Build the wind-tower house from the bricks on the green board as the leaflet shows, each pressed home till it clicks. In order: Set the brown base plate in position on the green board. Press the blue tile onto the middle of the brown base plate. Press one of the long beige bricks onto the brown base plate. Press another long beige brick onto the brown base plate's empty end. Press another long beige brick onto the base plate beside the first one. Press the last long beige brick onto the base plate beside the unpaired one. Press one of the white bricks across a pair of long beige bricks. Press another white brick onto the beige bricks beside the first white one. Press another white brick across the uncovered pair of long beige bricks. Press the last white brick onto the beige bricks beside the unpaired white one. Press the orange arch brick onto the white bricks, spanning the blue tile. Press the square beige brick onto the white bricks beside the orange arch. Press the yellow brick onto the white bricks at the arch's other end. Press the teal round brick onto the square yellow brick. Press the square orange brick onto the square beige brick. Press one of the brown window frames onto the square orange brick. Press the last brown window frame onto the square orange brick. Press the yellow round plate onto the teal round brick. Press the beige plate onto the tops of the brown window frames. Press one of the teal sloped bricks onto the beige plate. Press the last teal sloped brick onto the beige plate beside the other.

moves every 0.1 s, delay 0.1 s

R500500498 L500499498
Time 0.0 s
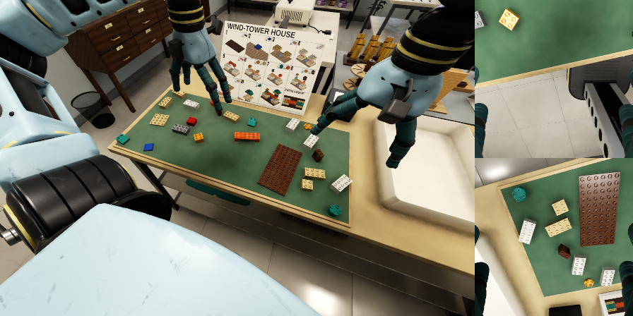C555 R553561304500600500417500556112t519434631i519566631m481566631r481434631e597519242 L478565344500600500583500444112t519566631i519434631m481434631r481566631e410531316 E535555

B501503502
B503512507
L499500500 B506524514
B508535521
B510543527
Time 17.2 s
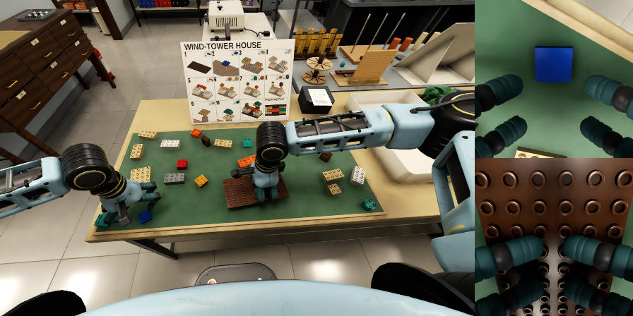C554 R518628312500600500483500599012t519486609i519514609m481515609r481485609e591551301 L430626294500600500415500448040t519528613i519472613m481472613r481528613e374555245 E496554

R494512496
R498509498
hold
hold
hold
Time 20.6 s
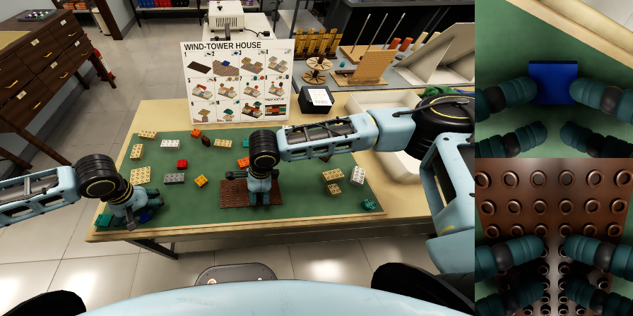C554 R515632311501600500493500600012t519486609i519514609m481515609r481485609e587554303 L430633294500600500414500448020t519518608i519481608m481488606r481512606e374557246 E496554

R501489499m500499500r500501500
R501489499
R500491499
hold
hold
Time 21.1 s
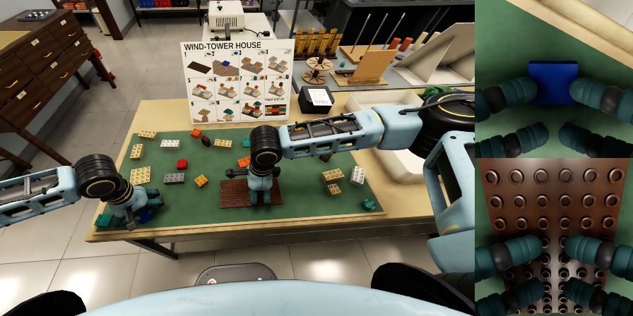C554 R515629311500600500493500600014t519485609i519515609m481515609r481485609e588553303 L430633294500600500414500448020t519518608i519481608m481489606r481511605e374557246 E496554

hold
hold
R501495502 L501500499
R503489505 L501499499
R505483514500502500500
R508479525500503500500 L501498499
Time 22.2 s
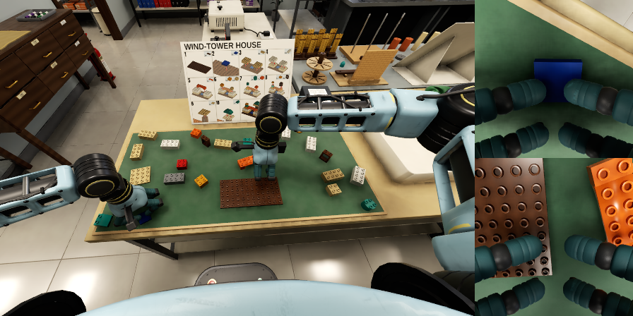C554 R519619327500600500499500600014t519485609i519515609m481515609r481485609e590548302 L430632294500600500414500449010t519514606i519488606m481489605r481511605e374557246 E496554

R514488545 L505486500t500502503m500496504r500504504
R509493525501503500500 Li500497503m500496503
R504497510 Lt500500501
hold
hold
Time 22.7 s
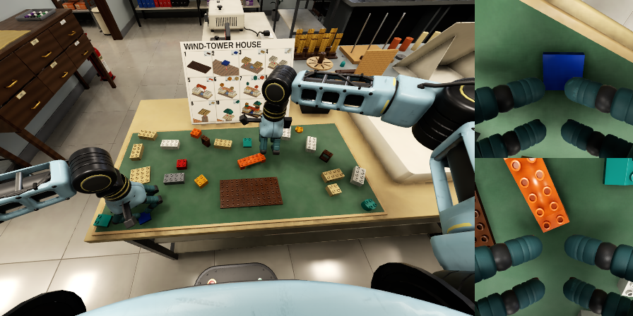C554 R524614343500600500504500600014t519485609i519515609m481515609r481485609e588547302 L431628295500600500414500448012t519514609i519486609m481486609r481514609e374556246 E496554

hold
R502499504 L500499499t500502500i500497500m500497500r500503500
R504498509500501500500 L500498499t500512502i500487502m500487502r500513502
R506496518500502500500 L499497499t500514504i500485504m500486504r500514504
R509495527500503500500 L499496498r500512503
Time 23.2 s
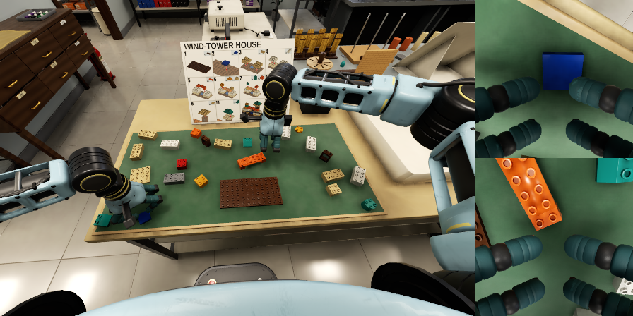C554 R525613346500600500505500600014t519485609i519515609m481515609r481485609e588547303 L431628295500600500414500448024t519520610i519480610m481480610r481520610e374556246 E496554

R511493537500504500500 L498495498
R513492543500504500500 L498494498m500497501
R513491543501504500500 L498494498
R512492539501504500500 L498495498
R510494531 L498496498
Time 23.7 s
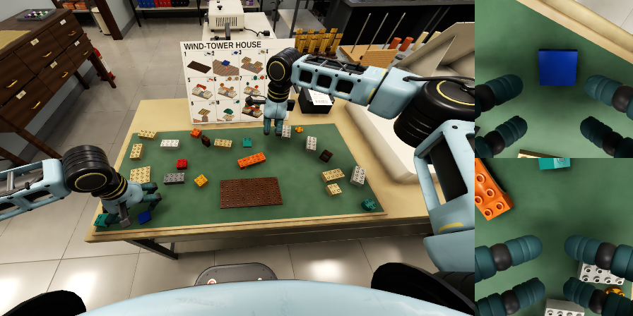C554 R529611361500600499510501599014t519485609i519515609m481515609r481485609e582548305 L430626294500600501414500449041t519528613i519471613m481472613r481528613e374556244 E496554

R508495522501502500500 L499496498
R505497513
hold
hold
hold
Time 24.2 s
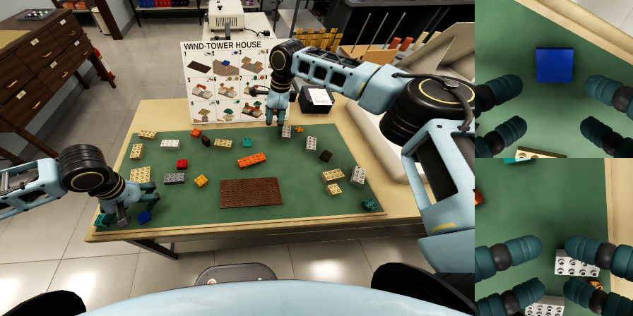C554 R531609368500600499512501599014t519485609i519515609m481515609r481485609e577549307 L430625294500600500414500448041t519528613i519471613m481471613r481528613e374555243 E496554

hold
L500507500
L500514500499501500500
L501519499
L501519499
L501516499
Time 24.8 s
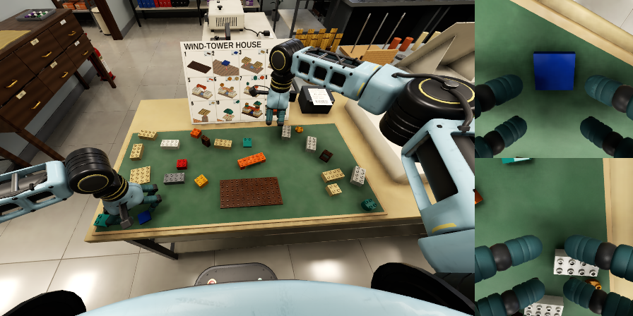C554 R531609369500600500512500599014t519485609i519515609m481515609r481485609e577549307 L430629294500600499414500449041t519528613i519471613m481471613r481528613e374556245 E496554

L500512499
L500508499
L501505499
hold
L501502499
hold
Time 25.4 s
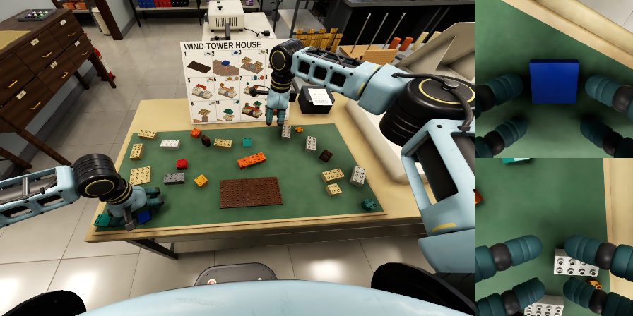C554 R531609369500600500512500599014t519485609i519515609m481515609r481485609e576549307 L430633294500600500414500449041t519529613i519472613m481472613r481528613e374557246 E496554

hold
Lt500491497i500509497m500509497r500491497
L501501499t500491496
Lm500509497
Lt500493498i500507498m500507498r500493498
Lt500499500i500501499m500506499r500494499
Li500502498m500503499r500496499
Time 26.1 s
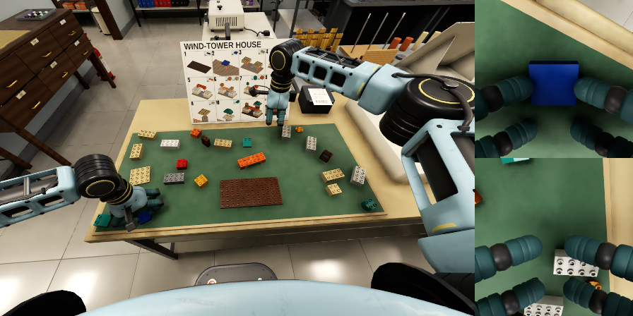C554 R531609369500600500512500599014t519485609i519515609m481515609r481485609e576549307 L430633294500600499414500449025t519520609i519479610m481481610r481520610e374557246 E496554

Lt500499498i500504497m500502498r500498498
Lt500497498i500506497m500502498r500498498
hold
Lt500497499m500502499r500498499
Lt500497499i500505498m500502499r500498499
L500500499m500503499r500497499
L500499499t500496498i500507497r500497498
Lm500503498
L500498499
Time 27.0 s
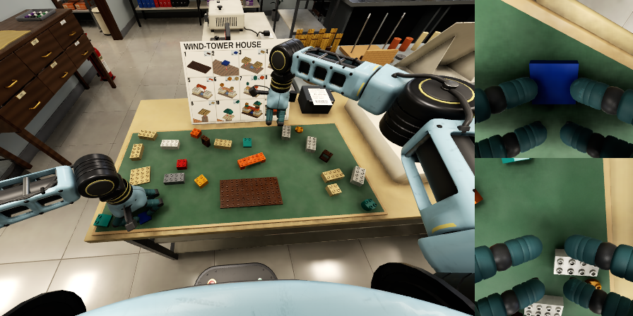C554 R531609369500600500512500599014t519485609i519515609m481515609r481485609e576549307 L430633294500600499414500449020t519518608i519482608m481488607r481512606e374557246 E496554

hold
L501497499t500497499i500505498m500499501r500500501
L501494499
L501490499t500495498i500507496m500500501r500499500
L504484500i500508496m500502500
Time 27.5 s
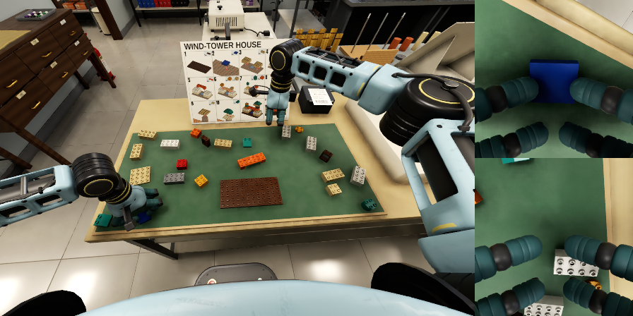C554 R531609369500600500512500599014t519485609i519515609m481515609r481485609e577549307 L430632294500600500414500449020t519518608i519482609m481488606r481512606e374557245 E496554

L510479502500501500500
L523476505500503500500
L537476509500506500500
L550479512500508500500e520501554
L560482515500510500500e529500565
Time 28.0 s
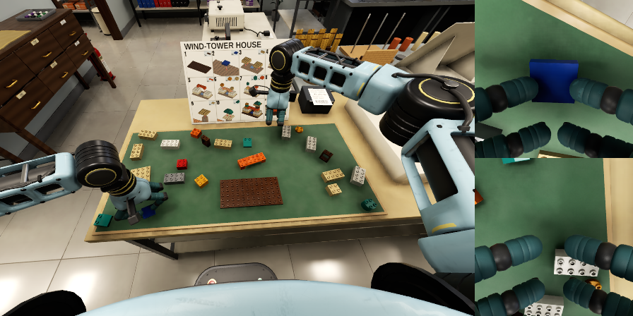C554 R531609369500600500512500599014t519485609i519515609m481515609r481485609e577549307 L438624296500600500412500453020t519518609i519482609m481490606r481511606e375557250 E496554

L565486516500511500500
L567489516501511500500
L569492516501511499500
L569494516501511499500
L570497516501512499500
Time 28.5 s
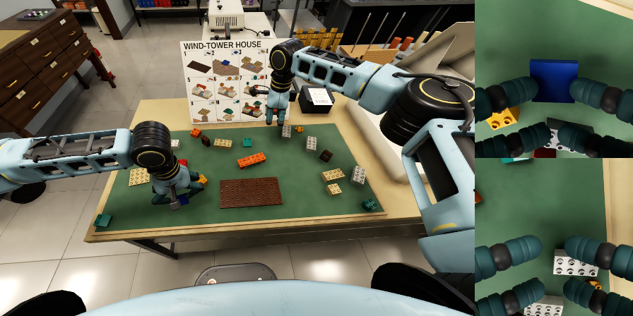C554 R531609368500600500512500599014t519485609i519515609m481515609r481485609e576549306 L463619303499600500406499466020t519518609i519482610m481490606r481511606e389557276 E496554

L570499516501512499500e561501544
L569502516501512499500
L569504517501511499500
L567508516501511499500
L564512515501510498500
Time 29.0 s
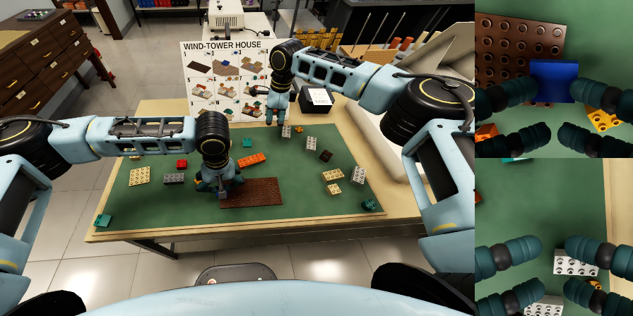C554 R531610368500600500512500599014t519485609i519515609m481515609r481485609e576549306 L490619310499600500402499481020t519518609i519482610m481490606r481511606e413558294 E496554

L555516513501509498500
L544520510501507498500
L528521507501505499500
L514519504
L505513501
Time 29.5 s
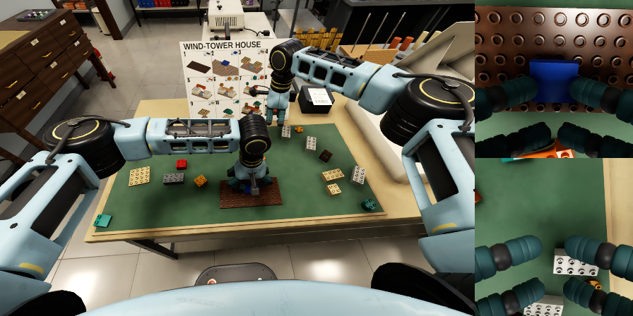C554 R531610368500600500512500599014t519485609i519515609m481515609r481485609e576549306 L509626315499600499400499492020t519518609i519482610m481490606r481511606e434562299 E496554

L501507500
hold
hold
hold
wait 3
L498500499
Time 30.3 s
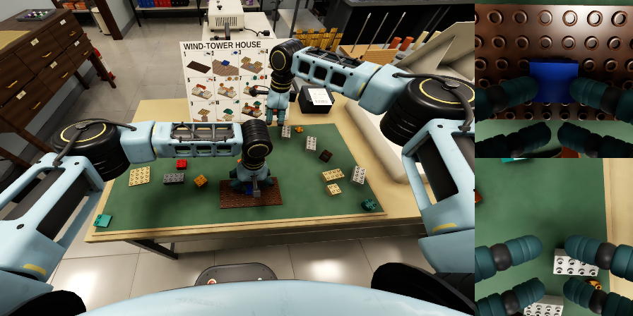C554 R531610368500600500512500599014t519485609i519515609m481515609r481485609e576549306 L510629315500600500400500493020t519518609i519482610m481490606r481511606e436564299 E496554

hold
Lt500495498i500509494r500499500
hold
hold
L499501499501499499500
L498503498
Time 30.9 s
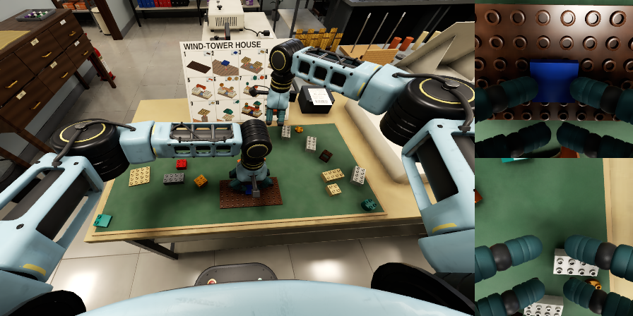C554 R531610368500600500512500599014t519485609i519515609m481515609r481485609e576549306 L509629315500600500400500493020t519518609i519482609m481490606r481510606e435564299 E496554

L498503497
L499503497
L499502498
L499502500
hold
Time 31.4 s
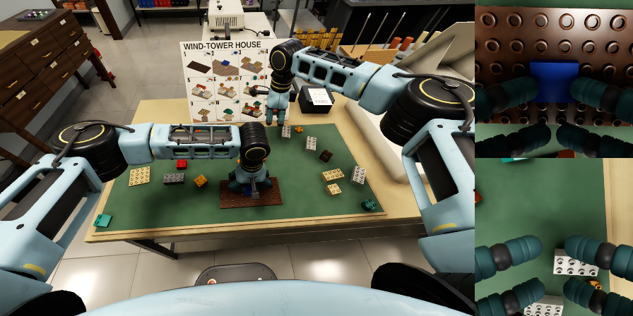C554 R531610368500600500512500599014t519485609i519515609m481515609r481485609e576549306 L509630315501600501400501492020t519518609i519482609m481490606r481510606e434565298 E496554

L500502501
L501502500
hold
L500503499
L500506499
